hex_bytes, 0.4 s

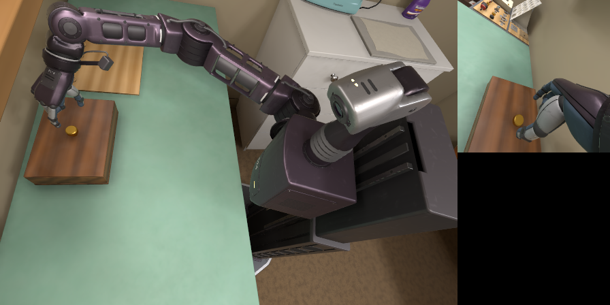R -269 524 330, -2 100 2, -42 1 -91, 41, tips 13 3 105, 12 75 105, 6 36 62, -8 34 54, -18 34 49. Base. Camera 1490, 20 87 45, 97 -23 0

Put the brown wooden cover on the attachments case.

9CC6FB7648008008007F0800800800800800800800800800800800800800800800800800800
